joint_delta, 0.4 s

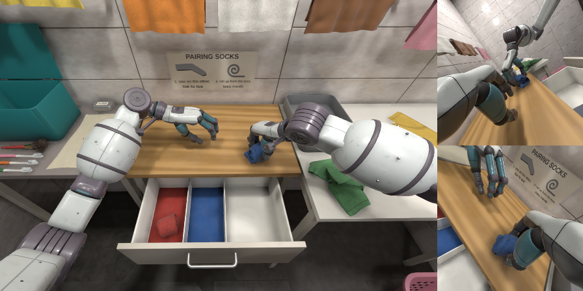R joints 73 53 -61 119 44 -64 37, 667 -145 865, 1 1 -100, 90 43 1, 28, tips 22 31 153, 30 79 155, 6 80 154. L joints 58 24 -22 91 94 -80 -61, 708 47 899, 0 -50 -87, 0 87 -50, 36, tips 21 -30 153, 30 -86 154, 6 -86 154. Torso joints 454. Base. Head 0 48. Camera 208 0 1409, 67 0 -74, 0 -100 0

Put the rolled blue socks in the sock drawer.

R511503496507503493510497t500501500i500498500m500497500 L500500500501500500501501t500500500i500500500m500500500 B500500500 E500499
